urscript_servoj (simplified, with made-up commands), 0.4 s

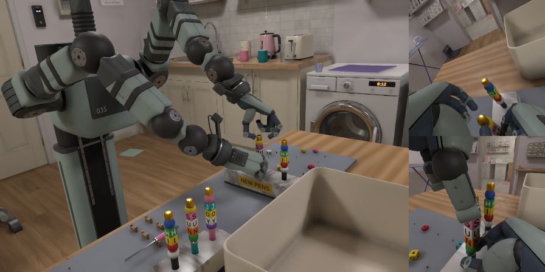R joints 117 -12 13 79 -24 12 32, 604 108 66, -6 74 -66, 100 8 0, 0, tips 13 30 104, 15 46 106, 5 38 52, -8 37 47. L joints 142 -7 21 94 29 -11 43, 606 110 143, 14 -21 -97, -82 -58 1, 16, tips 14 -19 91, 14 -59 92, 5 -36 62, -8 -34 55. Torso joints 642. Base. Camera 1003 -510 410, -65 69 -32, 74 67 -8
right: servoj([2.0449, -0.2056, 0.2262, 1.3801, -0.4241, 0.2176, 0.5523])
right: rq_move(255)
right: set_thumb([0.013, 0.030, 0.104])
right: set_index([0.015, 0.046, 0.106])
right: set_middle([0.005, 0.038, 0.052])
right: set_ring([-0.008, 0.037, 0.047])
left: servoj([2.4730, -0.1200, 0.3587, 1.6461, 0.5068, -0.1876, 0.7532])
left: rq_move(204)
left: set_thumb([0.014, -0.019, 0.091])
left: set_index([0.014, -0.059, 0.092])
left: set_middle([0.005, -0.036, 0.062])
left: set_ring([-0.008, -0.034, 0.055])
set_torso([0.642])
set_base([0.000, 0.000, 0.0000])

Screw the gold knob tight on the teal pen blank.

right: servoj([2.0476, -0.2029, 0.2244, 1.3844, -0.4254, 0.2200, 0.5499])
right: set_thumb([0.014, 0.039, 0.101])
right: set_index([0.016, 0.037, 0.102])
right: set_ring([-0.008, 0.036, 0.048])
left: servoj([2.3997, -0.2655, 0.3937, 1.4836, 0.7679, -0.4028, 1.0618])
left: rq_move(213)
left: set_thumb([0.014, -0.020, 0.091])
left: set_index([0.014, -0.056, 0.091])
left: set_ring([-0.008, -0.034, 0.056])
set_base([0.000, 0.000, -0.0002])
